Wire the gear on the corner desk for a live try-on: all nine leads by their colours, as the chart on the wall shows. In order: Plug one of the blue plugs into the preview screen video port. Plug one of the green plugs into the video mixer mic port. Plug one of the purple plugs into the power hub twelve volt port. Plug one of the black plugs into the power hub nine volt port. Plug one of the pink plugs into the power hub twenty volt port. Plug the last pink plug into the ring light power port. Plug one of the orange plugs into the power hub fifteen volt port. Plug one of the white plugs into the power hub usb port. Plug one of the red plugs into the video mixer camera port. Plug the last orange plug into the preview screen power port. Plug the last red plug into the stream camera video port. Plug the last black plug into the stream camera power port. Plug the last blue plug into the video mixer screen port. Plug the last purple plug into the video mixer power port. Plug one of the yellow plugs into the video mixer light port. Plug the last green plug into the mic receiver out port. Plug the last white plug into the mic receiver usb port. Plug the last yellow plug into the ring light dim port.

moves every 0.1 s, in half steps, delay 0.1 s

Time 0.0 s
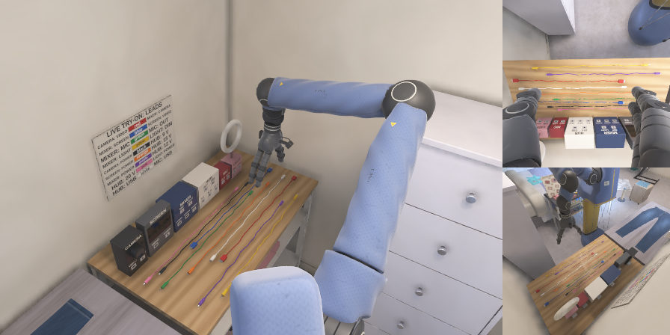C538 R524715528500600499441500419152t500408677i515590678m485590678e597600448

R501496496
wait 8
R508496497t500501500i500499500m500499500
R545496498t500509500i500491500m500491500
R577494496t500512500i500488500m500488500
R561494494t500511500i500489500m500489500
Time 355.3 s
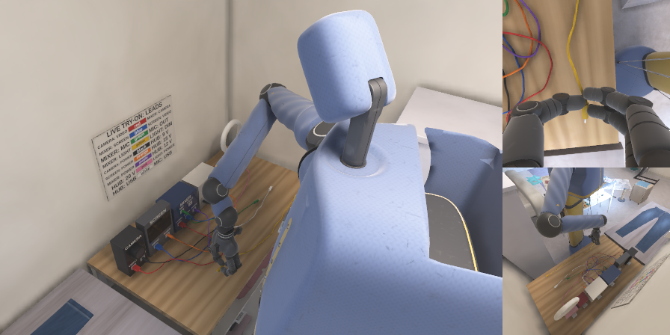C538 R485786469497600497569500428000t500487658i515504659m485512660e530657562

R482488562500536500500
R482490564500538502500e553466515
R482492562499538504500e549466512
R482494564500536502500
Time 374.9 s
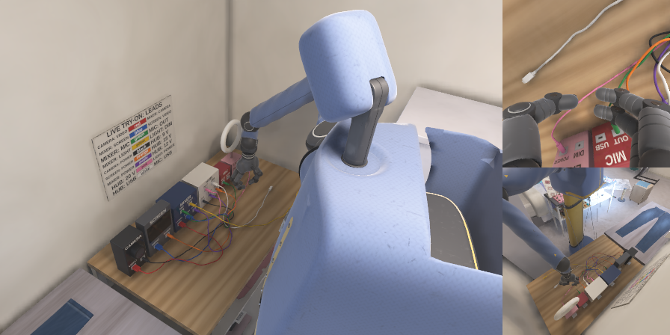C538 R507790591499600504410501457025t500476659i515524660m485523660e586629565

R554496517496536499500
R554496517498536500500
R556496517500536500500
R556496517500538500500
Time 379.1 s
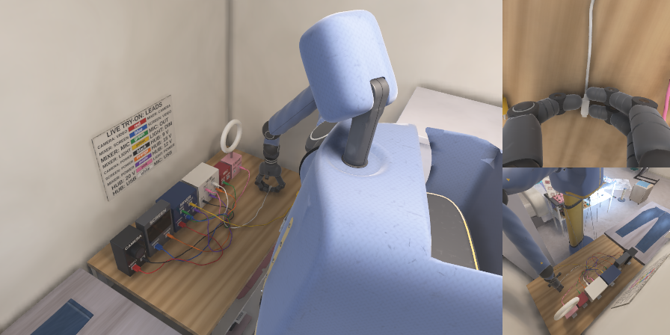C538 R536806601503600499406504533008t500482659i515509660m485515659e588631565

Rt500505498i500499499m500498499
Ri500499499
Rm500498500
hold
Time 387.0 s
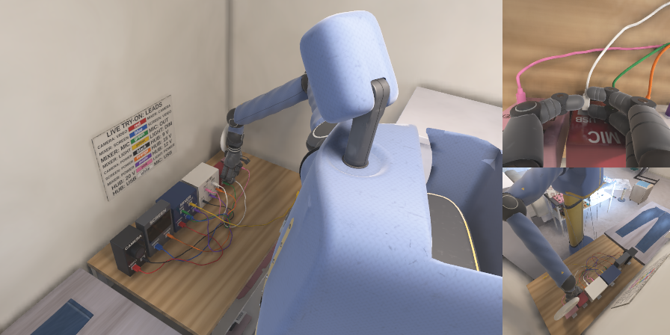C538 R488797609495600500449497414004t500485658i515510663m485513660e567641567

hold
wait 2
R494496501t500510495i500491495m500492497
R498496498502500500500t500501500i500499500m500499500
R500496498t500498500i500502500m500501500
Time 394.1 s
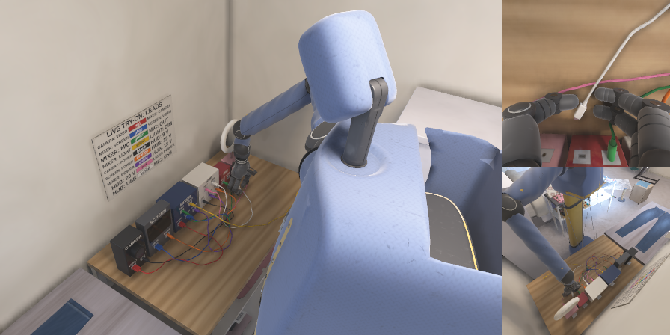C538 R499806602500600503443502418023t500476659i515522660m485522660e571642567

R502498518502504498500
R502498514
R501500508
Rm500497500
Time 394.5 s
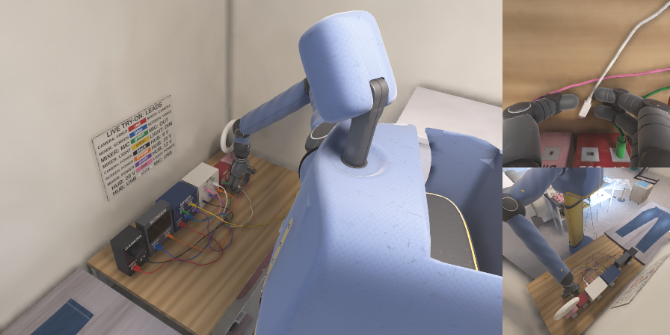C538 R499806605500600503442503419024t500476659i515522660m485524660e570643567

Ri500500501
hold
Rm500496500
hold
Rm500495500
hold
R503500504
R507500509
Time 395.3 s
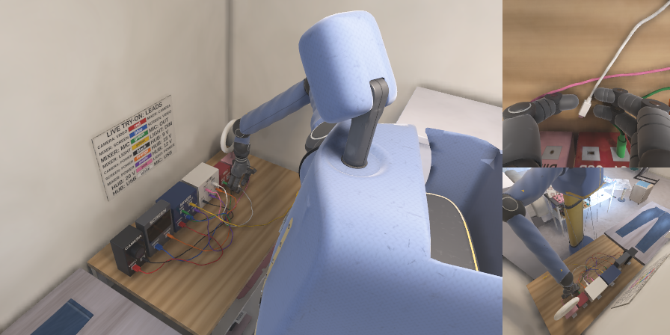C538 R499806605500600503442503419023t500476659i515522660m485523660e570643567

R510500515i500501501m500496500
R514500520500500498500
R513500522i500501501m500494499
R511500522
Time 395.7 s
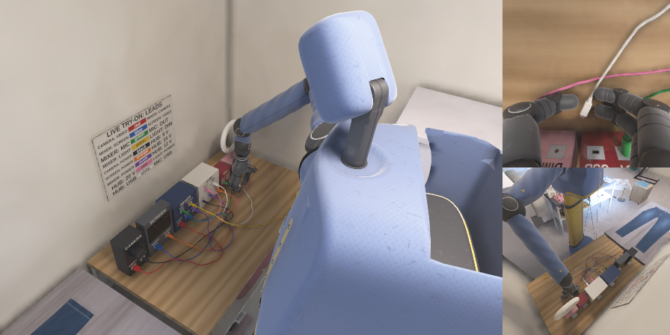C538 R500806608500600503443503418025t500476659i515522660m485525661e570643567

R508502519
R504502517m500492499
R499500508i500500501m500495499
R498500502m500499499
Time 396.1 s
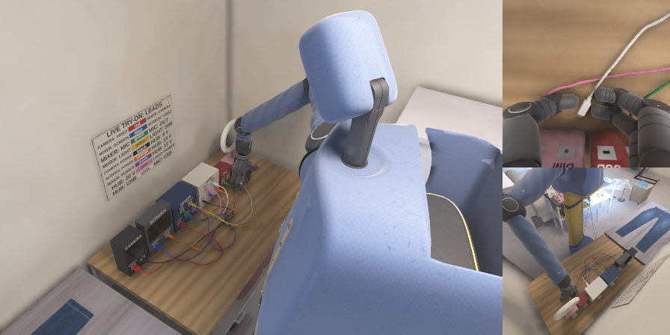C538 R501806611500600503442503418021t500477659i515522659m485518660e569644567

R498500500502500500500m500501500
Rm500503500
Ri500501502m500504501
hold
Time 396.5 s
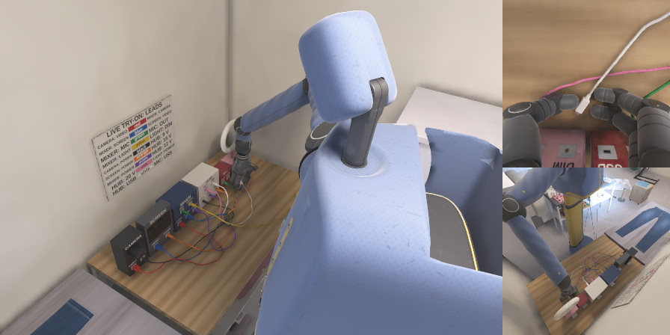C538 R501806611500600503443503418021t500477659i515521659m485519659e569644567

hold
R500500498502514500500i500502503m500502501
R500498498502530500500m500503501e486506500
R498498498500536500500
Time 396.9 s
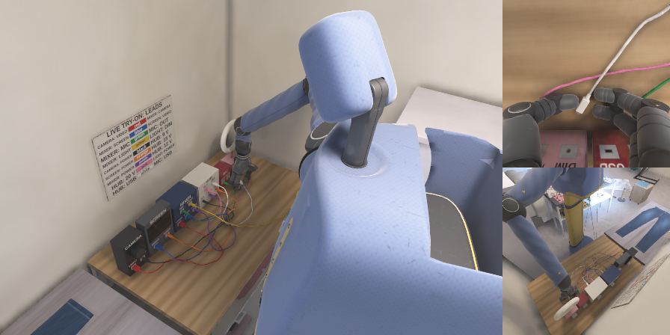C538 R501806611501600503437503422022t500477659i515521659m485521660e569644567

R498498500500534500500
R500498498500534500500i500503502m500500499
R500500498502530500500i500504502m500499500
R501500496502520500500
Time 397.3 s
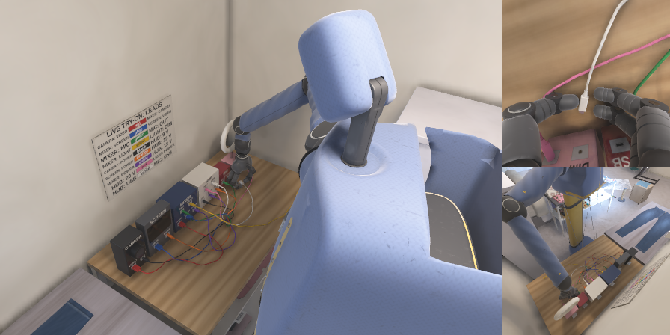C538 R500806611502600503419503442022t500477658i515521660m485523660e568644567

R501500496
R501502496
Ri500505503
hold
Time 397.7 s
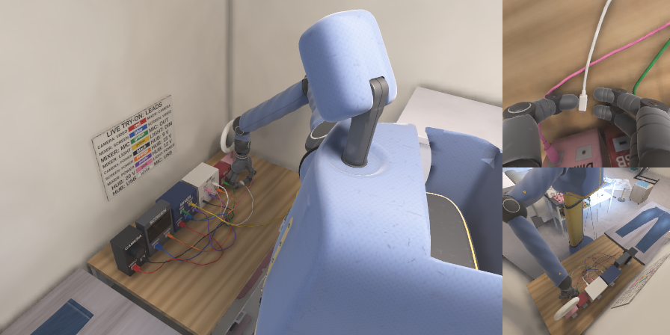C538 R500806611502600503417503445022t500477658i515520660m485522660e568644567

Ri500506503
hold
Ri500507503
hold
R504500497500500500500
R509500495500498498500i500507503m500501500
R511500493
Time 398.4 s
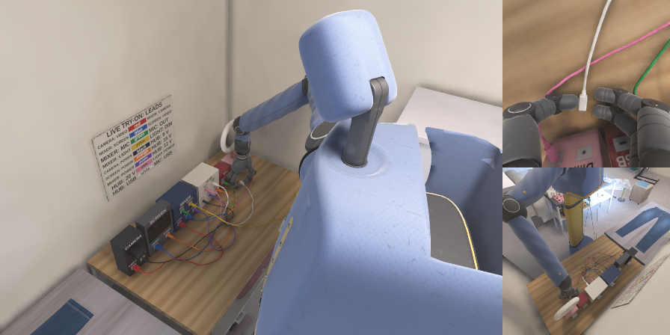C538 R501806611501600503417503444023t500477658i515522660m485522660e568644567

R509500491500498498500
hold
R505502495i500502503m500499500
Rt500499501
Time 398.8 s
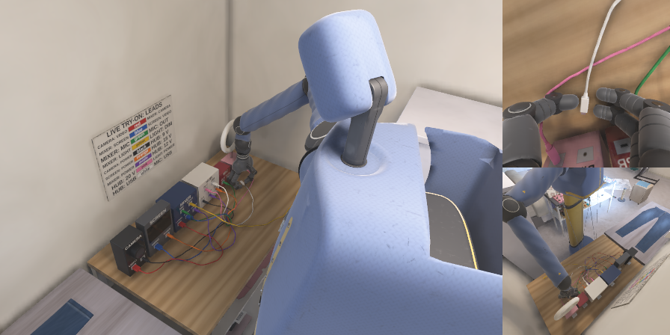C538 R502806611502600503418504443024t500477658i515525660m485522660e568644567

Ri500501503
R503504494
Ri500500503
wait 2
R507500495t500500499i500501502
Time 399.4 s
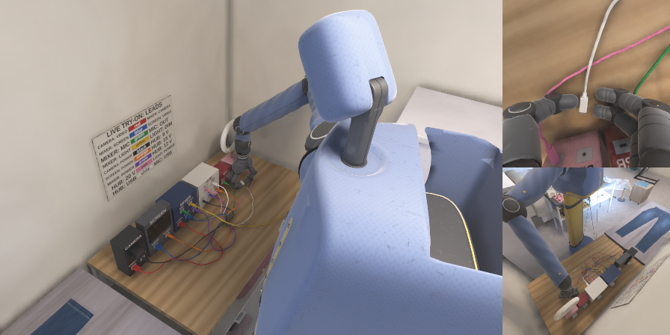C538 R501806611502600502418503443024t500476659i515523660m485522660e568644567

R507496495
Ri500501502
R502498496
R502500496i500500501
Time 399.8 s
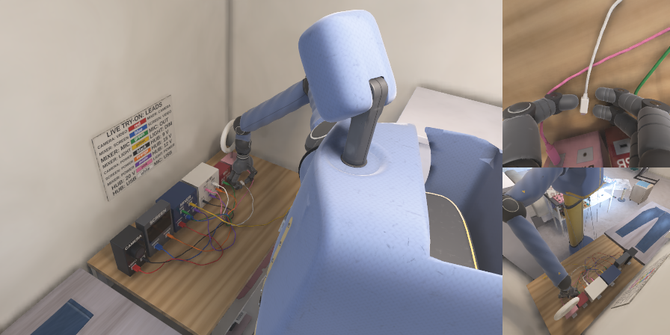C538 R502806610503600503418504443024t500476658i515523661m485522660e569644567

R502502496
R502504496i500500501
Rt500501500i500500501
Ri500500501
hold
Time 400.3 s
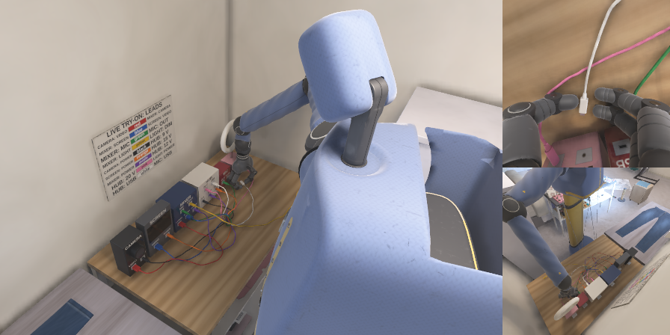C538 R502806610503600503418504443023t500476658i515522660m485522660e568644567

Rt500500501
hold
Rt500504501i500496501m500496500
R504500499t500505500i500495500m500495500
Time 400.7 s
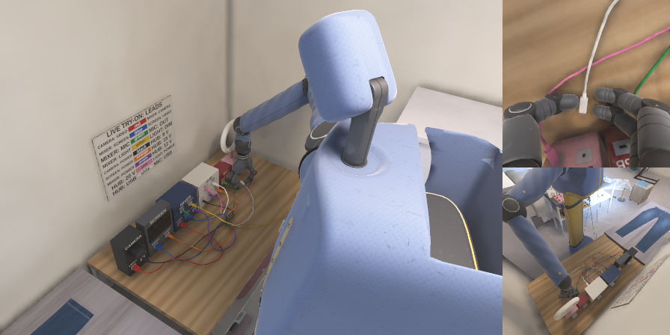C538 R502806610502600503418503443022t500477659i515522660m485522660e568644567

Ri500495500m500495500
Rt500504499i500495500m500495500
Ri500496500m500495500
R502500496t500503500i500496501
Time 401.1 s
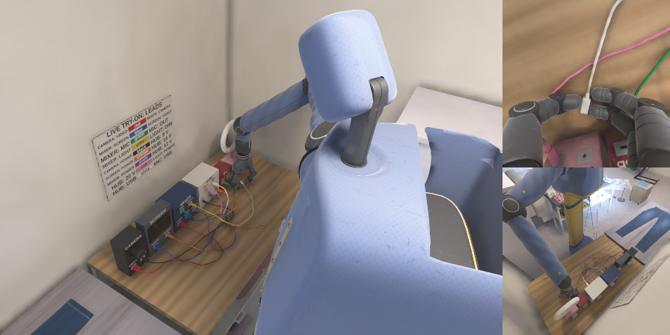C538 R502806610502600503418504443010t500483659i515515659m485515660e569644567

Rt500503500i500496501m500496501
Rt500498500i500496501m500501501
Ri500495500
Ri500495500
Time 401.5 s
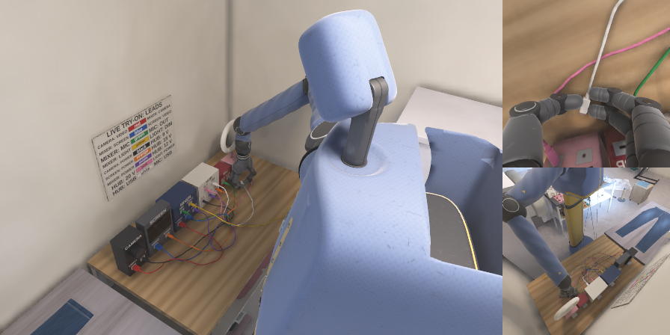C538 R502806610502600503418504443008t500482659i515512660m485514660e569644567

Ri500495500
Rt500502499i500501500m500499500
Rt500504498i500500499m500498499
Rt500506498i500499499m500497499
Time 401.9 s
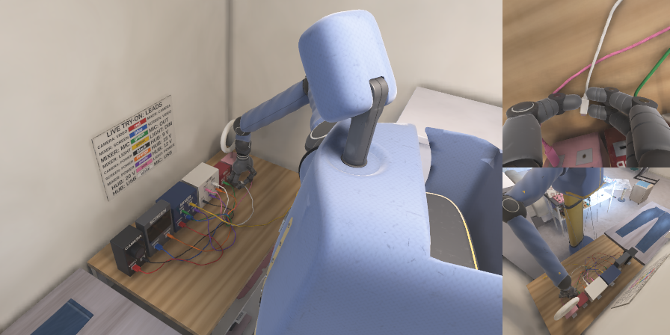C538 R502806610502600503418504443008t500481659i515510659m485514660e569644567

R502500498
hold
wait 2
R502498498
R502494498
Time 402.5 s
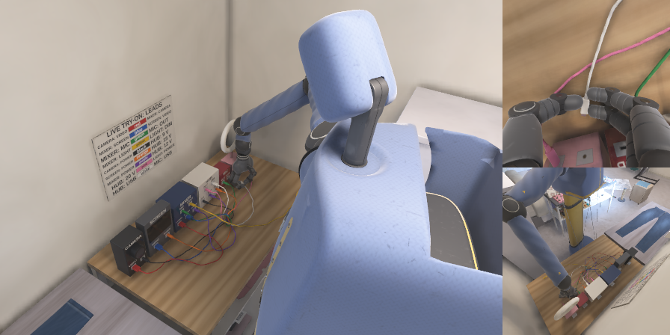C538 R502806610502600503418504443006t500483658i515510659m485513659e569644567

R502488498
R500480498
R501474496
R501472496
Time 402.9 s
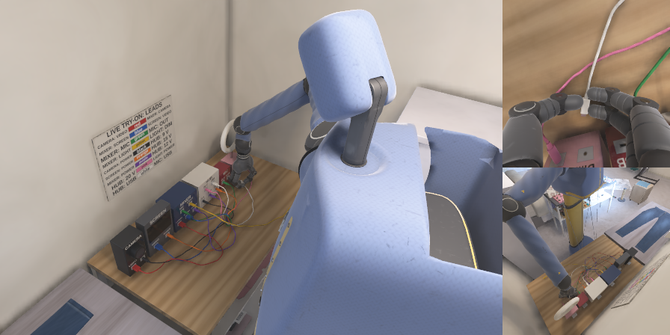C538 R502805610503600503418504443006t500484658i515511660m485514660e569643567

R502474498
R502482498
hold
hold
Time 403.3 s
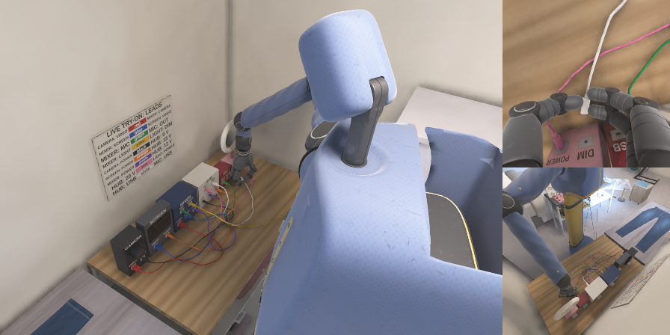C538 R502800610503600503418504443006t500484658i515511660m485514660e572641567

hold
R498490486500488502500t500508496i500493497m500492497
R495484473499478504500t500515491i500488493m500487493
R494480467499470506500t500520487i500484490m500482490
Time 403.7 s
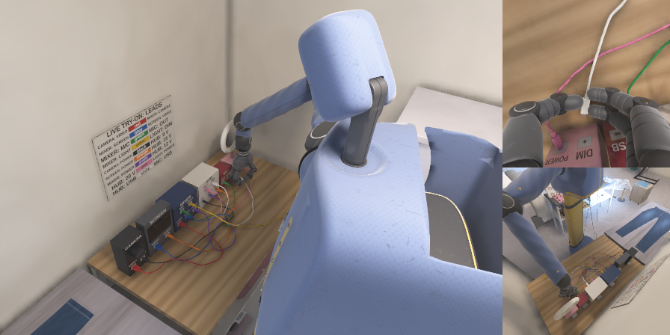C538 R502800609502600503420503441005t500484658i515510660m485514660e572640567

R492482467499466508500i500483490
R487486476497464508500t500520486
R481490488497466506500m500482490
R478496501497470506500t500521486
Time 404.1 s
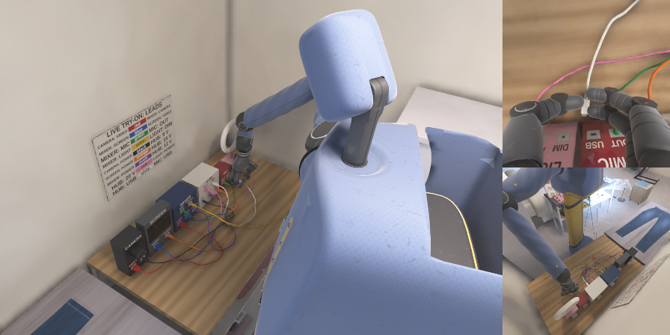C538 R499797603496600501439499421004t500485659i515509660m485513660e576637567

R479502507497476506500
R485502508498484504500
R492498503500492502500
R498496500500496502500
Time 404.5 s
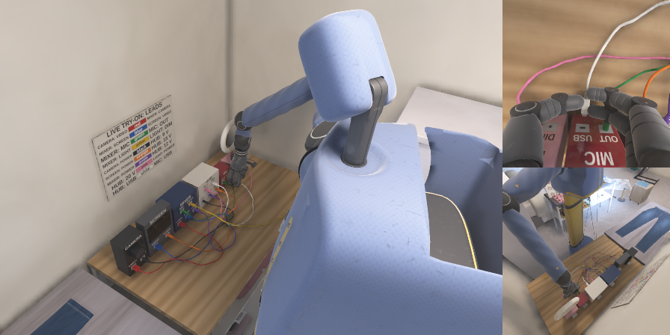C538 R495798605493600499452496412004t500485659i515509660m485513660e574639567

hold
R502496498
hold
hold
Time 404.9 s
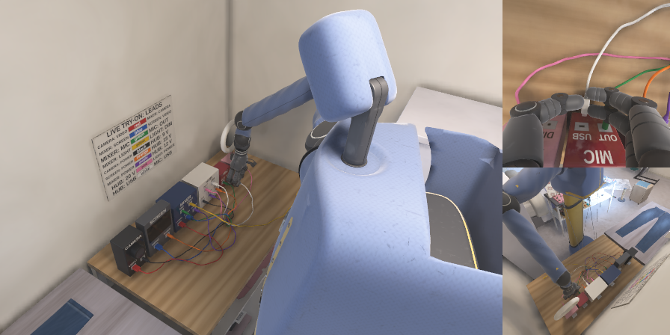C538 R494798605493600498453495412004t500485659i515509660m485513660e574639567

hold
hold
hold
hold
R500496498
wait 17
R491494505498502498500
R482490512495502495500
R480492512
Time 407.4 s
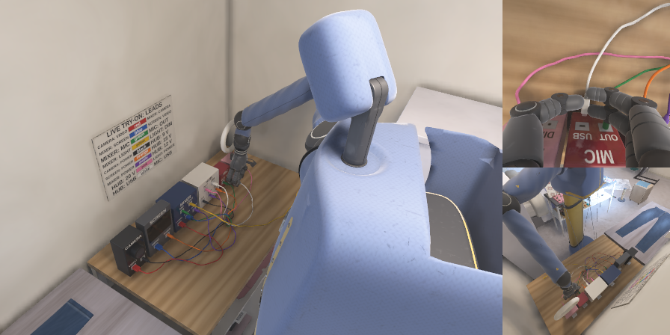C538 R493797606493600497452494412004t500485659i515509660m485513660e571640567

R485496508
R492498503
R496498501
R496498501
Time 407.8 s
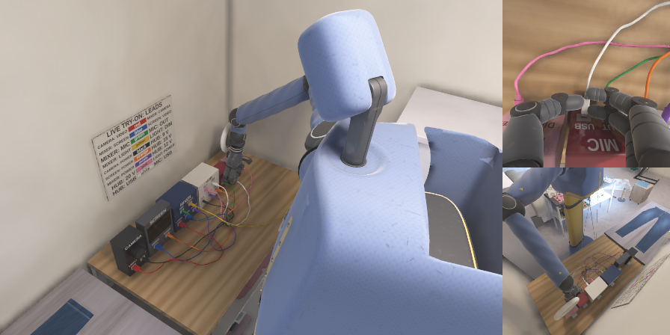C538 R490797608495600496452494413004t500485659i515509660m485513660e569642567

R496500501
R496498501e480508501
R494496501e482502500
hold
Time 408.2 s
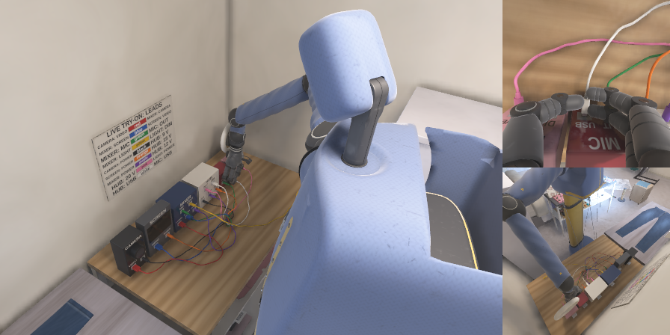C538 R490797608495600496452494412004t500485659i515509660m485513660e568642567

hold
hold
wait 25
R494496499t500522485i500481488m500480489
R494496501t500523484m500479488
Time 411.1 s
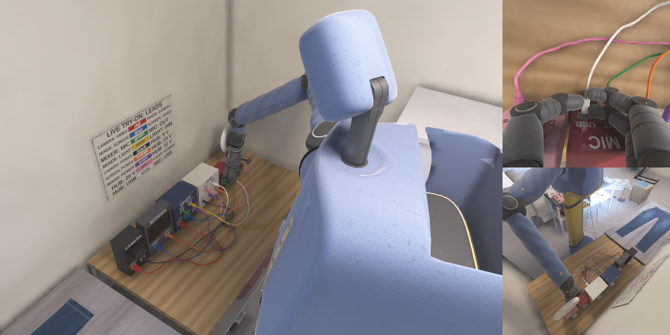C538 R489797609495600496452494412004t500485659i515509660m485513660e567641567

Ri500480487
R492496501t500523483
Rm500478487
R490496503
hold
R488494502
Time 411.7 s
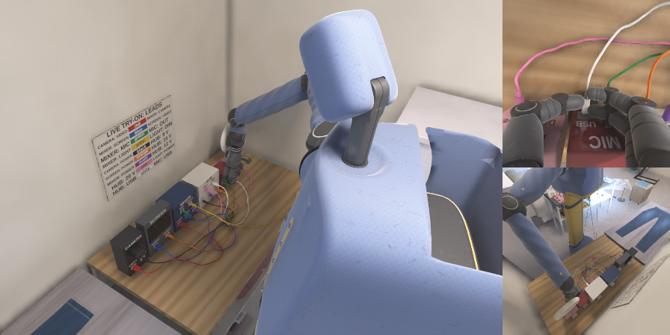C538 R489797609495600496452494412003t500485659i515509661m485513660e567642567

R485494504
hold
R485494504
hold
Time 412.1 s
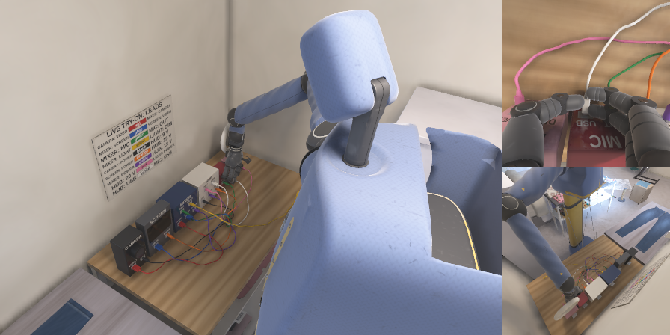C538 R489797609495600496452494412003t500485659i515509661m485513661e566642567

hold
R485496504502502500500
R483496504504502501500
R483496506504500499500
R481496506504500499500
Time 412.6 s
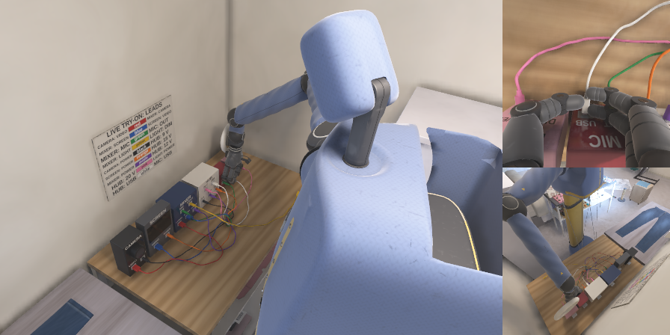C538 R489797609496600497452495412003t500485659i515509661m485513661e566642567

hold
R481496508
hold
hold
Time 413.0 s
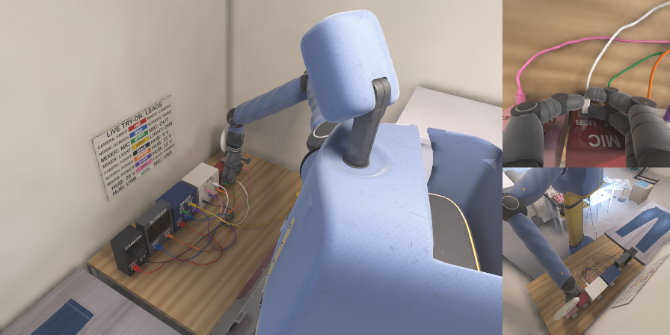C538 R489797609496600498452496412003t500485659i515509661m485513661e566642567

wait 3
R479496507
R479496507504502499500
R477496507502502500500
R481498508498502502500
